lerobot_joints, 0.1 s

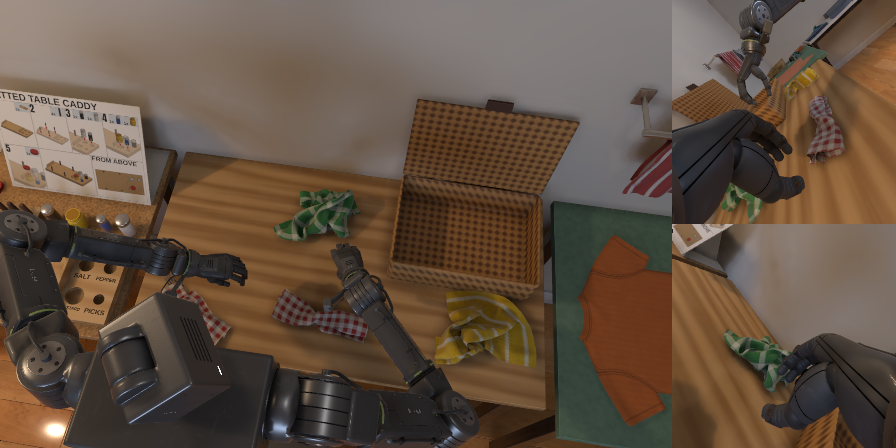R joints 4 51 -31 120 24 -42 27, 463 -189 162, 23 11 -97, 88 40 26, 35, tips 13 15 105, 18 63 105, 3 64 105, -10 64 102, -23 66 92. L joints 80 45 -129 107 20 6 42, 395 63 132, 6 -30 -95, -16 94 -31, 27, tips 13 -20 104, 17 -59 105, 3 -59 105, -10 -59 102, -23 -61 92. Torso joints 845. Base. Camera -57 -248 1420, 45 6 -89, 14 -99 1
{"right_j1.pos": 4.4, "right_j2.pos": 50.8, "right_j3.pos": -31.2, "right_j4.pos": 119.9, "right_j5.pos": 23.9, "right_j6.pos": -42.5, "right_j7.pos": 26.6, "right_grip.pos": 44, "right_thumb_x.pos": 12.6, "right_thumb_y.pos": 15.5, "right_thumb_z.pos": 104.5, "right_index_x.pos": 17.8, "right_index_y.pos": 63.3, "right_index_z.pos": 105.3, "right_middle_x.pos": 3.1, "right_middle_y.pos": 63.5, "right_middle_z.pos": 105.3, "right_ring_x.pos": -10.3, "right_ring_y.pos": 64.0, "right_ring_z.pos": 102.0, "right_little_x.pos": -23.2, "right_little_y.pos": 65.5, "right_little_z.pos": 91.7, "left_j1.pos": 80.1, "left_j2.pos": 44.8, "left_j3.pos": -128.6, "left_j4.pos": 107.3, "left_j5.pos": 19.6, "left_j6.pos": 6.4, "left_j7.pos": 41.5, "left_grip.pos": 33, "left_thumb_x.pos": 13.0, "left_thumb_y.pos": -19.7, "left_thumb_z.pos": 104.3, "left_index_x.pos": 17.5, "left_index_y.pos": -58.9, "left_index_z.pos": 105.4, "left_middle_x.pos": 3.1, "left_middle_y.pos": -59.3, "left_middle_z.pos": 105.1, "left_ring_x.pos": -10.1, "left_ring_y.pos": -59.1, "left_ring_z.pos": 102.4, "left_little_x.pos": -23.4, "left_little_y.pos": -60.8, "left_little_z.pos": 91.9, "t1.pos": 844.8, "forward.pos": 0.0, "left.pos": 0.0, "turn_left.pos": 0.0}

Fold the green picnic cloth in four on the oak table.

{"right_j1.pos": 5.3, "right_j2.pos": 50.4, "right_j3.pos": -31.7, "right_j4.pos": 118.9, "right_j5.pos": 24.5, "right_j6.pos": -42.4, "right_j7.pos": 26.1, "right_grip.pos": 44, "right_thumb_x.pos": 12.5, "right_thumb_y.pos": 15.6, "right_thumb_z.pos": 104.5, "right_index_x.pos": 17.8, "right_index_y.pos": 63.2, "right_index_z.pos": 105.2, "right_middle_x.pos": 3.5, "right_middle_y.pos": 63.9, "right_middle_z.pos": 104.6, "right_ring_x.pos": -10.3, "right_ring_y.pos": 64.0, "right_ring_z.pos": 101.9, "right_little_x.pos": -23.3, "right_little_y.pos": 65.6, "right_little_z.pos": 91.7, "left_j1.pos": 80.4, "left_j2.pos": 44.1, "left_j3.pos": -128.9, "left_j4.pos": 106.2, "left_j5.pos": 19.8, "left_j6.pos": 7.2, "left_j7.pos": 41.9, "left_grip.pos": 34, "left_thumb_x.pos": 12.9, "left_thumb_y.pos": -19.1, "left_thumb_z.pos": 104.5, "left_index_x.pos": 17.9, "left_index_y.pos": -59.7, "left_index_z.pos": 105.4, "left_middle_x.pos": 3.1, "left_middle_y.pos": -59.4, "left_middle_z.pos": 105.1, "left_ring_x.pos": -10.1, "left_ring_y.pos": -59.1, "left_ring_z.pos": 102.4, "left_little_x.pos": -22.9, "left_little_y.pos": -60.2, "left_little_z.pos": 91.9, "t1.pos": 844.8, "forward.pos": 19.6, "left.pos": 0.0, "turn_left.pos": 0.0}
